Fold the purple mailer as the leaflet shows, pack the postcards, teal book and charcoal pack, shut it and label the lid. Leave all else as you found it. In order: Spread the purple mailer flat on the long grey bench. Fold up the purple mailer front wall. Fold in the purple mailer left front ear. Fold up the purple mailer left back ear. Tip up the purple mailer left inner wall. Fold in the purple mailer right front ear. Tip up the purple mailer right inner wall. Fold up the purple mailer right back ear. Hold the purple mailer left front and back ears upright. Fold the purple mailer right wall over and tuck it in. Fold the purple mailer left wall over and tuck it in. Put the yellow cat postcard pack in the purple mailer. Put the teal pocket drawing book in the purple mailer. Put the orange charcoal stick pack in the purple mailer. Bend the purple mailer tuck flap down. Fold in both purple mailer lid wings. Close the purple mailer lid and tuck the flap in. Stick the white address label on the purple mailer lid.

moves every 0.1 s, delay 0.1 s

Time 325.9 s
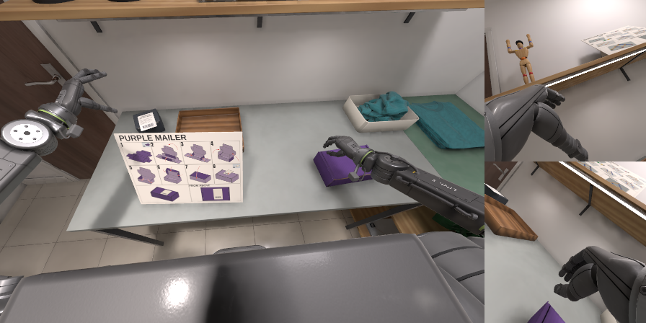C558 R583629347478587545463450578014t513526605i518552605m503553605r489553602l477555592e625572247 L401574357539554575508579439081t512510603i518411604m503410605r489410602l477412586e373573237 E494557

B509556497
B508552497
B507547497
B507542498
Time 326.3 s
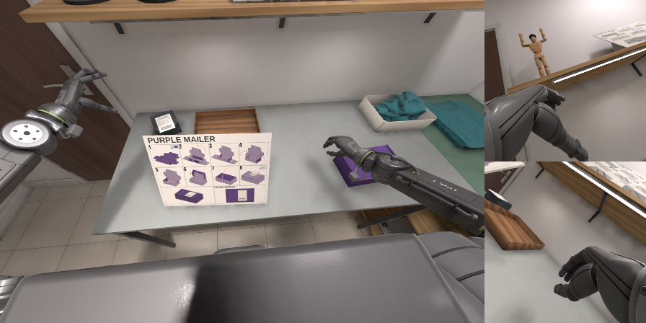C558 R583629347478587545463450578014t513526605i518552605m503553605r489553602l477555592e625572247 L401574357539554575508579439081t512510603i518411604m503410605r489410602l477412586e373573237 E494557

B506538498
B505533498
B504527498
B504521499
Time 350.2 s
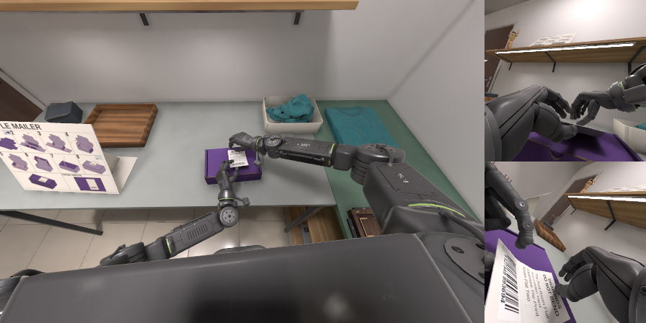C558 R490645362456587524424450542012t513528605i518552605m503553605r489553602l477555592e582588304 L490641336540529587563560451020t513477605i520444605m505445605r492466556l483467550e426624250 E494557

hold
hold
hold
hold
Rt498480501 L501501495
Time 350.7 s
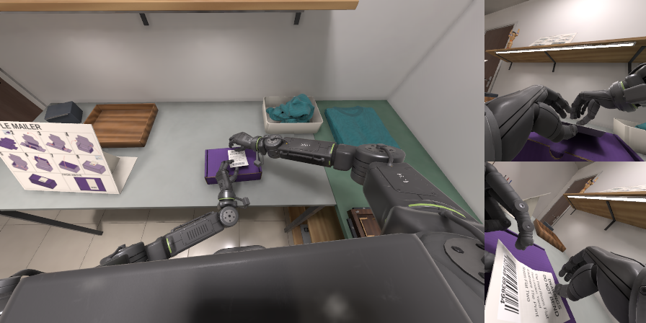C558 R490645362456586524425450542013t513527604i518552605m503553605r489553602l477555592e582588304 L490641336540529587563560451020t513477605i520444605m505445605r492466556l483467550e426624250 E494557

L501501490
Rt498479501 L502502485e501503487
L501502484500500501500e500503484
L494499487498501507500e491501485
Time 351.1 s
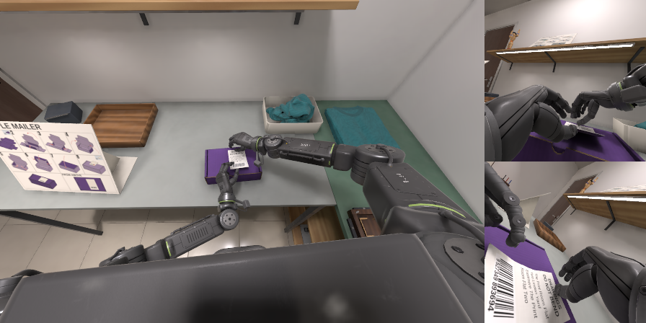C558 R490645362456586524425450542013t513527604i518552605m503553605r489553602l477555592e582588304 L491642333540529587563560451020t513477605i520444605m505445605r492466556l483467550e426624248 E494557

L487495492496502514500
L481493496494503519500
Rt498481502 L478492498493504521500
L478492498493504522500
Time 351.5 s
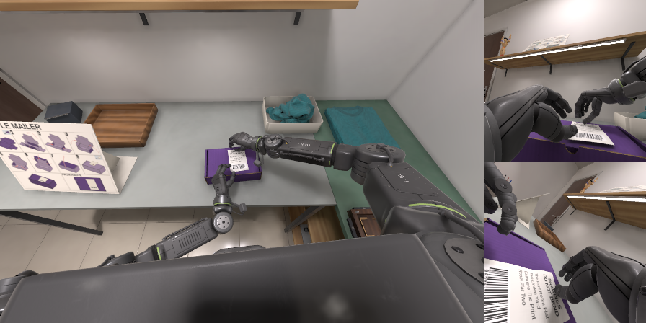C558 R490645362456586524425450542014t513526604i518552605m503553605r489553602l477555592e582588304 L487641331537538585553566447020t513477605i520444605m505445605r492466556l483467550e422623244 E494557

L478492498493504522500
Rt498482502 L478492498492504522500
L478492498492504522500
L478493498492504522500
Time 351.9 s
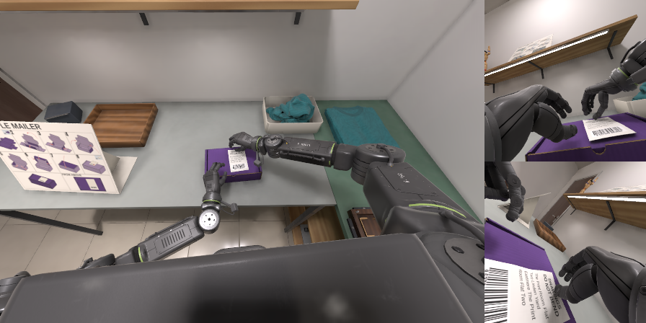C558 R490645362456586524424450542014t513526604i518552605m503553605r489553602l477555592e582588304 L479639330529553579534572439020t513477605i520444605m505445605r492466556l483467550e412619243 E494557

L478493499493504522500
L478494499493504522500
Rt498483503 L476497501493504521500
L470507510495503515500
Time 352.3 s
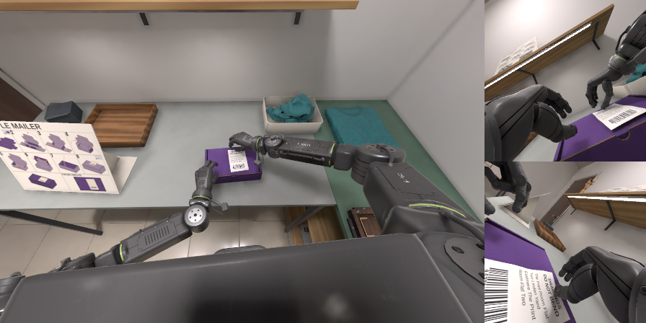C558 R490645362456587524424450542014t513526604i518552605m503553605r489553602l477555592e582588304 L472637329518565573514572432020t513477605i520444605m505445605r492466556l483467550e404615243 E494557

L464517518e480483508
L470520518
R500506500 L481517511
Rt498483501 L492513505
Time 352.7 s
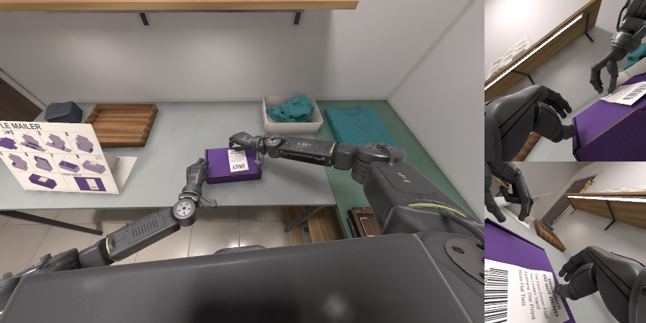C558 R490645362456587524424450542013t513527605i518552605m503553605r489553602l477555592e582588304 L462642334513569571505571430020t513477605i520444605m505445605r492466556l483467550e397609245 E494557

R501506498 L498511501
R502506487
R503506475
R504505464t500481501
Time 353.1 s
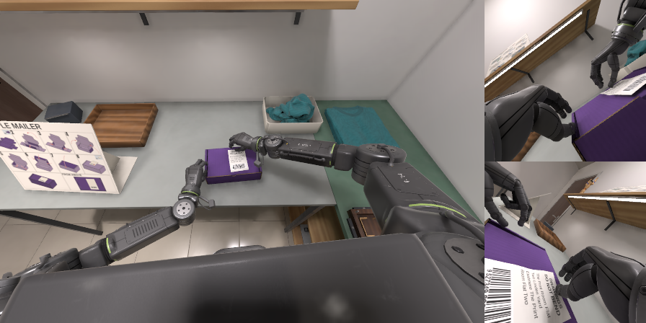C558 R490645360456587524424450542012t510528604i518552605m503553605r489553602l477555592e583588304 L461645335513569571505571430016t514473604i520444605m505445605r492466556l483467550e397609245 E494557

R505505459t503481502 Lt499506501
R504506457t504481502e518502487 Lt498507501
R504506457t505482502e516502487 Lt498508502
R504506456t508482502e516502487 Lt498509502
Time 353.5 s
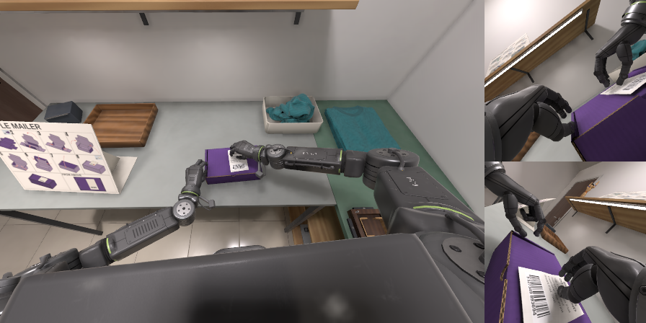C558 R491645349457586525424450542012t507528603i518552605m503553605r489553602l477555592e588588301 L461645334513569571505571430015t513472603i520444605m505445605r492466556l483467550e397609245 E494557

R502506458t509481503e513504488 Lt498510502
R490505468t509482502e500505497 Lt498511502
R478505482e486506506 Lt498512502
R475504502t508483502e479505511 Lt498513502
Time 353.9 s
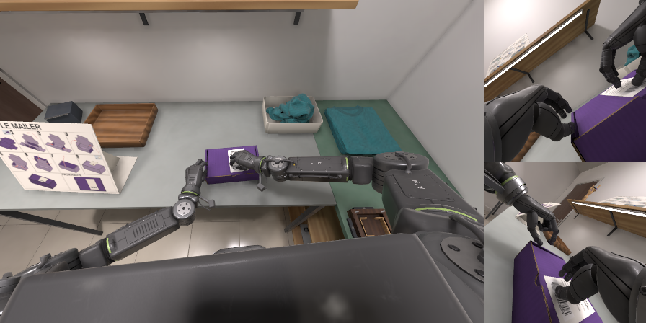C558 R491646338456586525424450542015t511525604i518552605m503553605r489553602l477555592e592588298 L461645335513569571505571430015t513473604i520444605m505445605r492466556l483467550e397609245 E494557

R481504519t508485503e479504512 Lt499514502
R487505532t507488502e480504510
R491505539t503490502e481505509 Lt499515502
R493505542t500491502e481506507 Lt499516502
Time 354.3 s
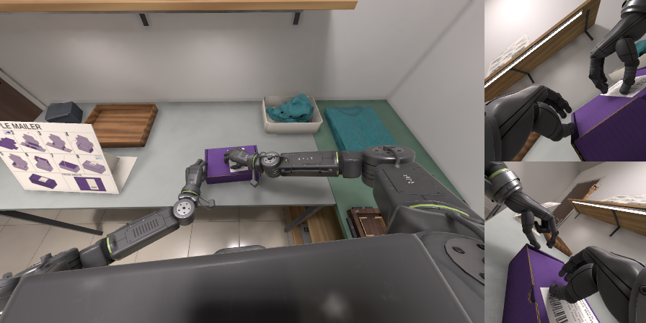C558 R485645343456587524424450542019t522521604i518552605m503553605r489553602l477555592e586587303 L461645335513569571505571430016t512473604i520444605m505445605r492466556l483467550e397610246 E494557

R495505543t496492502e480507506 Lt499516502
R495504543t493491502e479507506 Lt499517502
R498504542t490491502 Lt499518501
R510504532t488491502 Lt498518501
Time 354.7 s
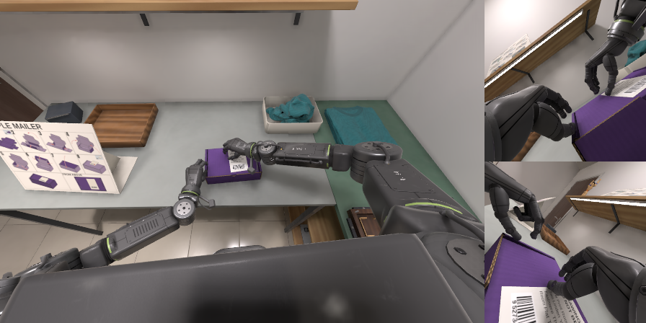C558 R483645356456587523424450542015t526525604i518552605m503553605r489553602l477555592e581587306 L461645335513569571505571430017t513474604i520444605m505445605r492466556l483467550e397610245 E494557

R524505521t487491502 Lt498519501
R537504511t487490502
R541504504t486489501 Lt497519502
R534504490t485488501 Lt497519502
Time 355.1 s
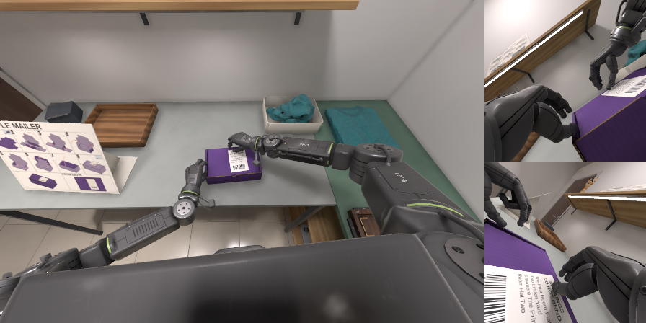C558 R490645362456587524424450542011t517529604i518552605m503553605r489553602l477555592e581588305 L461644335513569571505571430018t514475604i520444605m505445605r492466556l483467550e398609245 E494557

R522504477t487487501 Lt497520502
R512504466
R507504460t496485502 Lt497520501
R505504458
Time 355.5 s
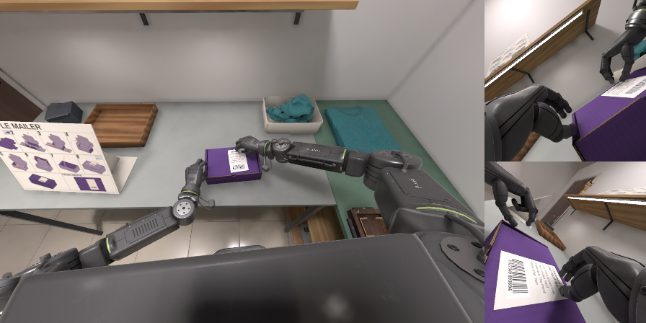C558 R497646356456586525425450542010t503530603i518552605m503553605r489553602l477555592e589588300 L461644335513569571505571430018t513475604i520444605m505445605r492466556l483467550e397609245 E494557

R505504457t502484502 Lt497521501
R505505457t504485502
R504505459t507485503e516502484
R503504469t509485503e511502489 Lt497522502
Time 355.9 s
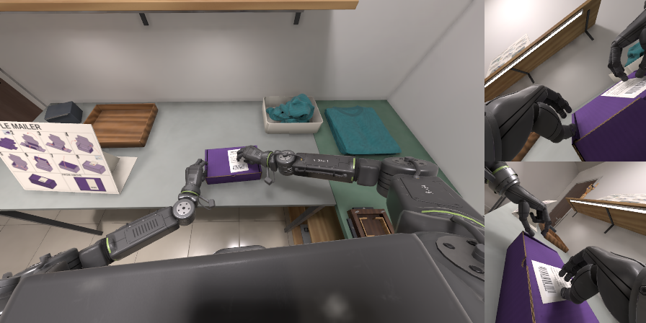C558 R499646343456586525424450542012t501528602i518552605m503553605r489553602l477555592e595588295 L461644335513569571505571430018t513475604i520444605m505445605r492466556l483467550e397609245 E494557

R501504481t511485503e506502493
Rt513485503e502502496
Rt514485503
Rt513485503 Lt497523500
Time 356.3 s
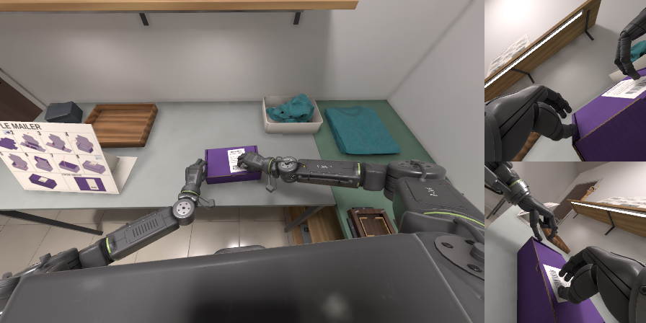C558 R499646338456586525424450542013t508527603i518552605m503553605r489553602l477555592e598588293 L461644335513569571505571430018t513475605i520444605m505445605r492466556l483467550e397609245 E494557

Rt512486503
R501501498t510482502i500504500m500504500r500504500l500504500 L500503499t497525500i500498500m500497500
R510485498t509475501i500510500m500509500r500509500l500509500 L498490497t498532498i500492500m500491500
R522468499t507469499i500513500m500512500r500509500l500511500 L495475495t498536497i500491500m500490500
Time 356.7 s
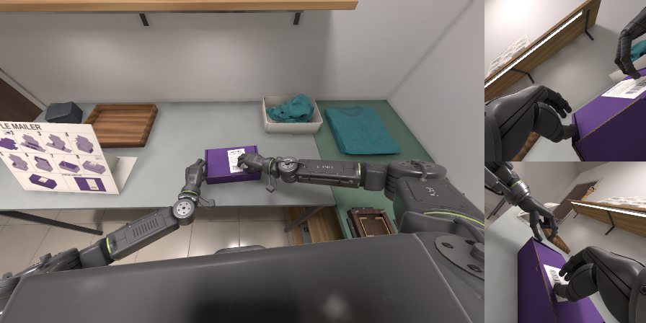C558 R499646337456587524424450542017t517525604i518554605m503555605r489555602l477557592e598588292 L461644335513569571505571430021t512476604i520443605m505443605r492466556l483467550e397609245 E494557

R539457501t502472498r500509500l500509500 L489465488t498534496
R552455501t497489498i500505500 L482460481t499523496
R560457500t492509501 L478459477t500498500
R560461500t492516501 L477461476t501481503
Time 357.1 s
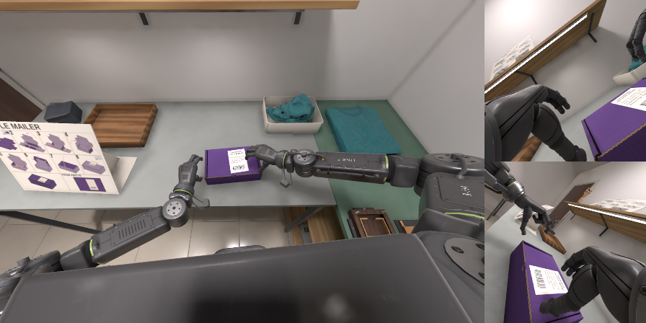C558 R512634337457587524424450542056t520497604i518566606m503565605r489565602l477567592e607578289 L457634331513570571505571429063t511510601i520435605m505435605r492466556l483467550e392605242 E494557

R545472500 L483472483t501479503
Rt498508500 Lt501485501
Lt501492500
hold
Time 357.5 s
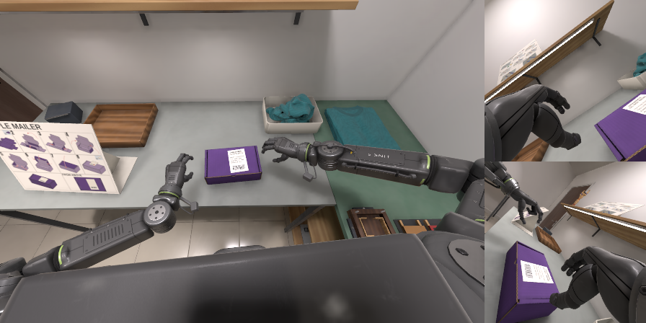C558 R525626338456587524424450542041t513512605i518566606m503565605r489566602l477567592e617569280 L452626326513570571505571430042t512489605i520435605m505434605r492466556l483467550e384597239 E494557

hold
hold
L500500498
hold
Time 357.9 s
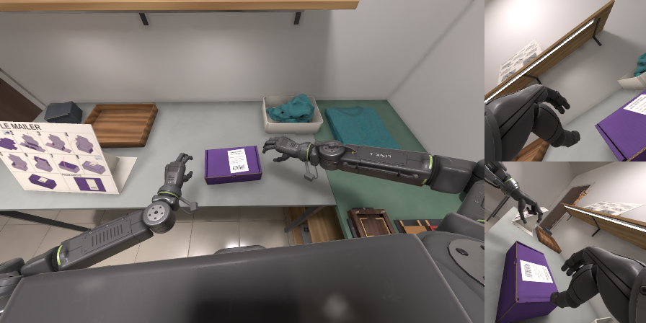C558 R525625338456587524424450542040t513513605i518566606m503565605r489566602l477567592e617568279 L452625326513569571505571430040t512487604i520435605m505434605r492466556l483467550e384596239 E494557

hold
hold
hold
hold
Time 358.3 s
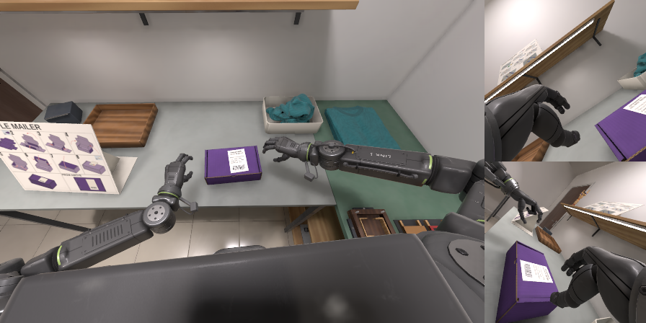C558 R525625338456587524424450542040t513513605i518566606m503565605r489566602l477567592e617568279 L452626326513569571505571430040t512487604i520435605m505434605r492466556l483467550e384596239 E494557

hold
hold
hold
hold
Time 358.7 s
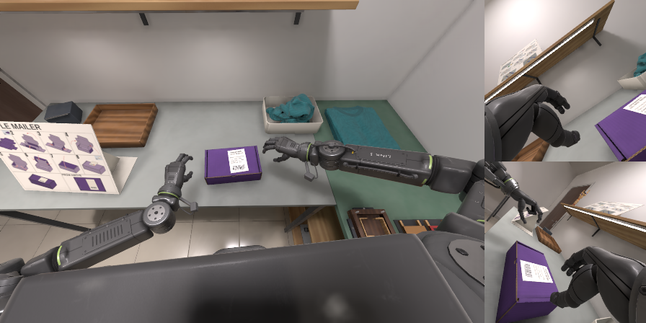C558 R525625338456587524424450542040t513513605i518566606m503565605r489566602l477567592e617568279 L452626326513569571505571430040t512487604i520435605m505434605r492466556l483467550e384596239 E494557

done
